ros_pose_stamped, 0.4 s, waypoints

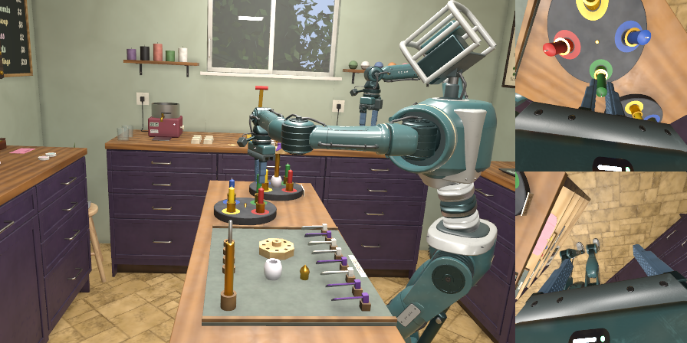R 383 -291 1139, 0 0 -100, 0 -100 0, 110. L 545 224 993, 0 1 -100, 90 -45 0, 16. Base. Camera -249 1377 1368, 56 -80 -24, -81 -58 4
right_pose: {position: {x: 0.3828, y: -0.2909, z: 1.1393}, orientation: {x: -1.000, y: 0.000, z: 0.000, w: 0.000}}
right_gripper: {position: 0.1100}
left_pose: {position: {x: 0.5452, y: 0.2245, z: 0.9926}, orientation: {x: -0.850, y: -0.526, z: -0.002, w: 0.003}}
left_gripper: {position: 0.0165}
base: {forward: 0.0000, left: 0.0000, turn_left: 0.000}

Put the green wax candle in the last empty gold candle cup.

right_pose: {position: {x: 0.3828, y: -0.2908, z: 1.1394}, orientation: {x: -1.000, y: 0.000, z: 0.000, w: 0.000}}
left_pose: {position: {x: 0.5442, y: 0.2245, z: 0.9681}, orientation: {x: -0.850, y: -0.526, z: -0.003, w: 0.003}}
left_gripper: {position: 0.0005}
